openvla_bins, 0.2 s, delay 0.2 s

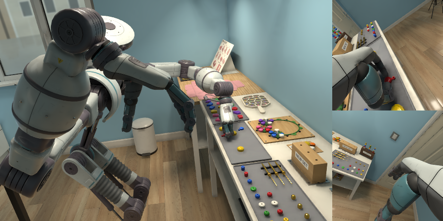R -21 29 598, 14 92 37, 98 -7 -19, 119, tips 21 -14 152, 30 130 154, 6 130 155. L 320 134 1404, 13 92 38, -5 -37 93, 6, tips 24 -38 133, 27 -75 135, 9 -54 88. Camera 1546, -13 -92 -37

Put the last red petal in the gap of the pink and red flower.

128 128 128 128 128 128 255 128 128 128 128 128 128 128 128 128 127 125 127 128 128 128 0 128 128 128 128 128 128 128 127 126
